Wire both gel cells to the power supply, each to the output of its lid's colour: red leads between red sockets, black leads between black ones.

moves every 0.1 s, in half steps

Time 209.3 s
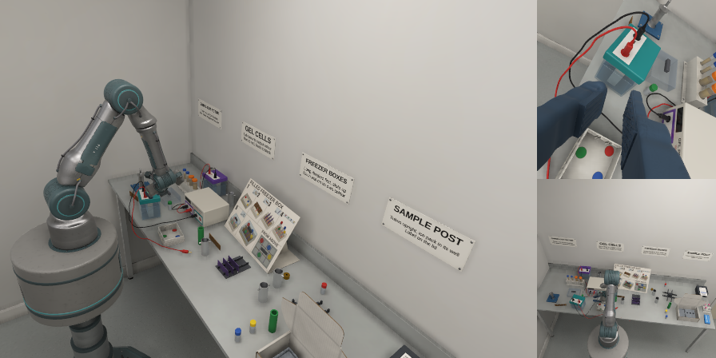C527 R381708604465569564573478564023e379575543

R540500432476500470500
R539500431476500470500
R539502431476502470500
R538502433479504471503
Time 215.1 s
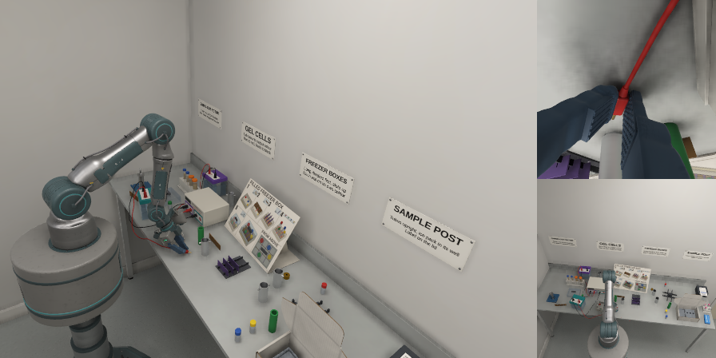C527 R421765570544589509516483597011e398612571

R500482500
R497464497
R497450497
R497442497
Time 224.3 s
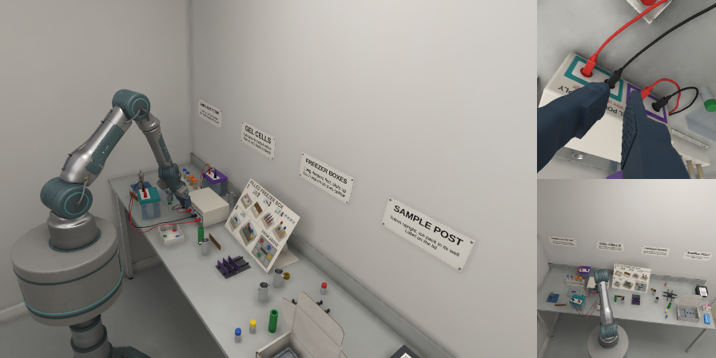C527 R410734627518592535417496555019e374589569

R454466521482470488500
R452466521481470488500
R449468523481468489500
R449468523483468490500
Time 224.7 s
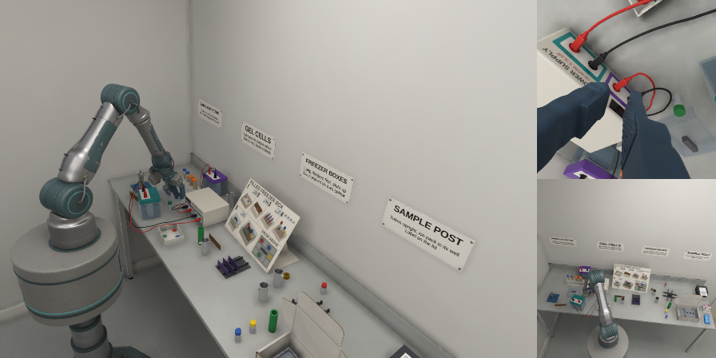C527 R402728631520594528408509537019e364585570

R450464522484468488500
R450462524483470488500
R448460527482470489500
R445456530483470490500
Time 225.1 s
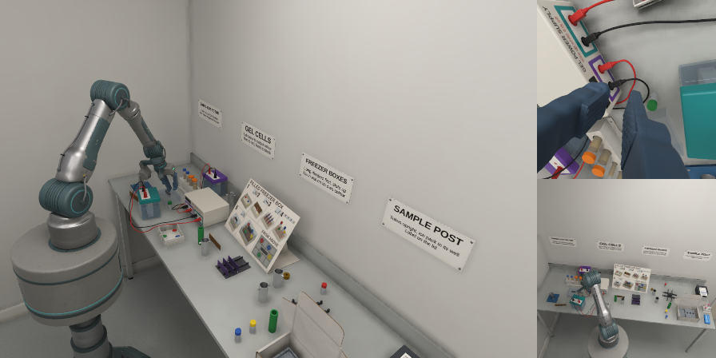C527 R391720637523595520403521513019e355582570

R441454531482468491500
R435450533482468492500
R433448537483470493500
R428452540480470495500
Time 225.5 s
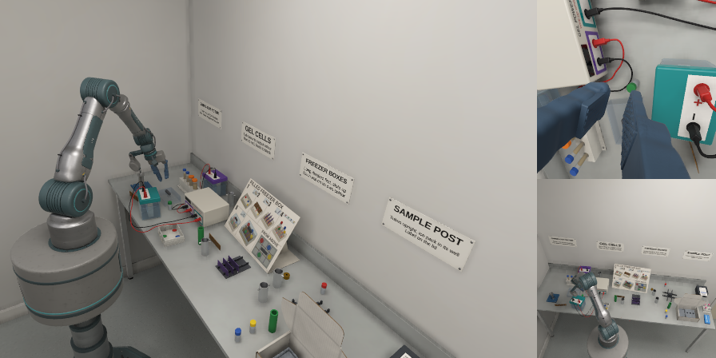C527 R377709646526596512405528483019e346581571

R427464540480470500500
R428488539479472503500
R431514537478472503500
R435544535478472507500
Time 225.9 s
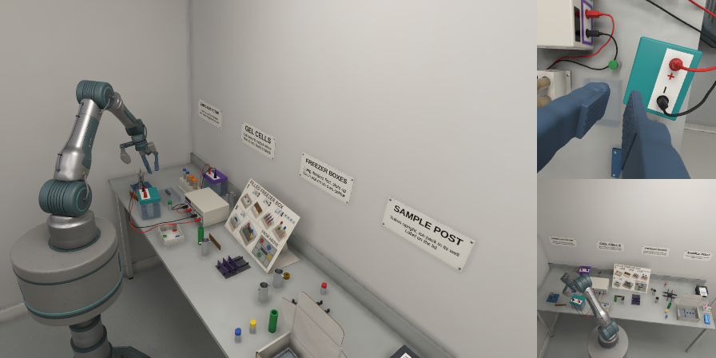C527 R361707655524597502412523459019e339586578

R438562536479474508500
R437572535479474510500
R435574536481474510500
R435576537486476510500
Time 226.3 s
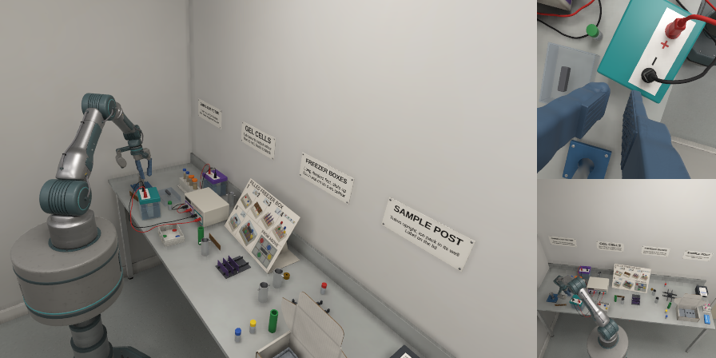C527 R348722664519598490421509440019e334603592

R439578535490478510500
R448576529495482509500
R457574524499486507500
R471566516501490504500
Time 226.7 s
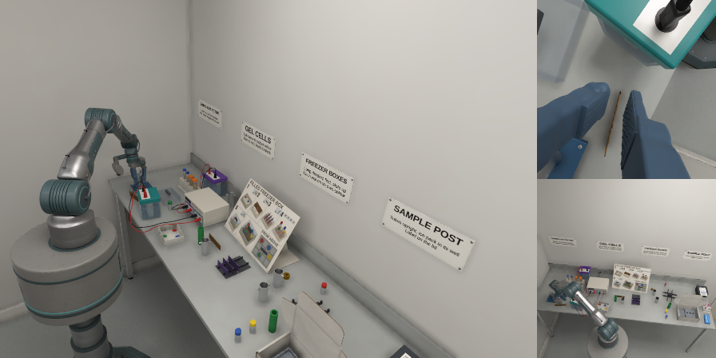C527 R337737670515598486429501430019e330620601

R483558508
R494540503501498501500
R499522499
R500508497
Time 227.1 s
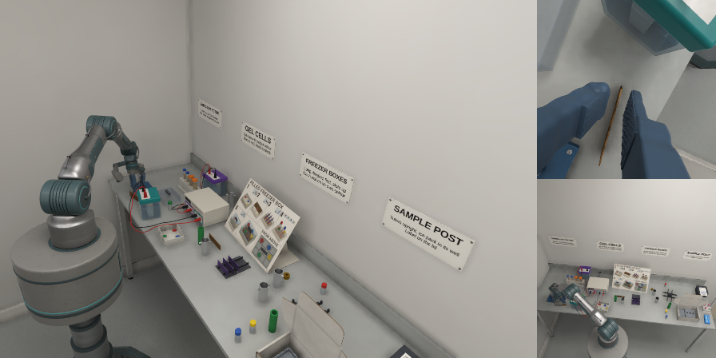C527 R334749672514598486431500427019e329628604

hold
hold
hold
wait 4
R500504497
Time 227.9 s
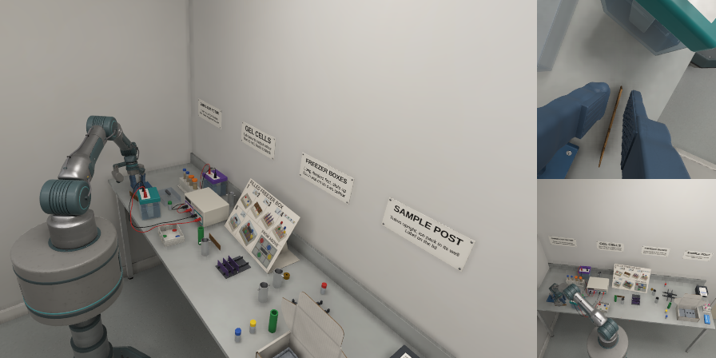C527 R334749672514598487431500427019e329628604

R499514499
R500528500
R500538500501502501500
R500538500
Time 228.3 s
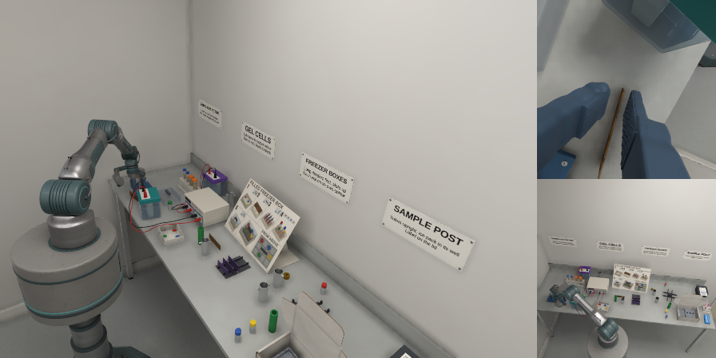C527 R334756673513598487431500428019e329633605

R500530500
R499524499501500499500
R500520497
R500514497
